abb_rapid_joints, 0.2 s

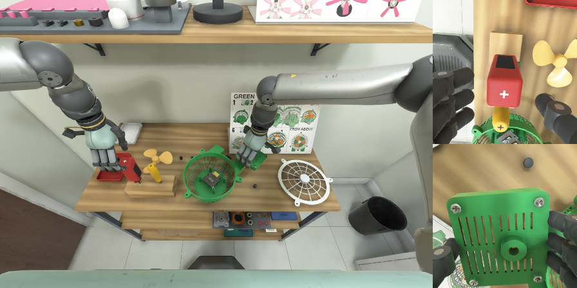R joints 102 27 -117 97 -67 8 23, 540 -146 136, 1 1 -100, -72 69 0, 83, tips 0 -54 145, 23 47 146, 0 47 146, -23 47 146. L joints 135 54 -135 121 -72 18 -30, 450 317 253, 0 1 -100, 100 0 0, 61, tips 0 40 145, 23 -39 146, 0 -39 146, -23 -39 146. Torso joints 777. Base. Head 0 50. Camera 132 0 699, 64 0 -77, 0 -100 0
T_ROB_R: MoveAbsJ [102.4,27.3,-116.6,97.2,-67.4,8.1,23.0], vmax, fine, tool0;
T_ROB_R: g_MoveTo 83.2;
T_ROB_R: Set_thumb [0.0,-53.6,144.9];
T_ROB_R: Set_index [23.0,47.3,146.5];
T_ROB_R: Set_middle [0.0,47.3,146.4];
T_ROB_R: Set_ring [-23.0,47.3,146.5];
T_ROB_L: MoveAbsJ [135.3,54.1,-135.0,121.1,-72.4,17.8,-30.4], vmax, fine, tool0;
T_ROB_L: g_MoveTo 60.9;
T_ROB_L: Set_thumb [0.0,39.9,144.7];
T_ROB_L: Set_index [23.0,-38.6,146.5];
T_ROB_L: Set_middle [0.0,-38.7,146.3];
T_ROB_L: Set_ring [-23.0,-38.9,146.4];
Set_torso [776.9];
Set_base [0.0,0.0,0.0];
Set_head [0.1,50.1];

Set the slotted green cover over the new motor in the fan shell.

T_ROB_R: MoveAbsJ [101.7,21.4,-114.3,98.3,-68.1,7.6,29.7], vmax, fine, tool0;
T_ROB_R: g_MoveTo 68.1;
T_ROB_R: Set_thumb [0.0,-27.5,142.9];
T_ROB_R: Set_index [23.0,33.8,145.6];
T_ROB_R: Set_middle [0.0,31.8,145.4];
T_ROB_R: Set_ring [-23.0,33.0,145.6];
T_ROB_L: MoveAbsJ [135.4,54.2,-135.0,121.2,-72.4,17.8,-30.3], vmax, fine, tool0;
T_ROB_L: g_MoveTo 61.4;
T_ROB_L: Set_thumb [0.0,40.4,144.7];
T_ROB_L: Set_index [23.0,-39.5,146.3];
T_ROB_L: Set_middle [0.0,-38.6,146.1];
T_ROB_L: Set_ring [-23.0,-39.3,146.3];
Set_base [0.0,0.2,0.0];
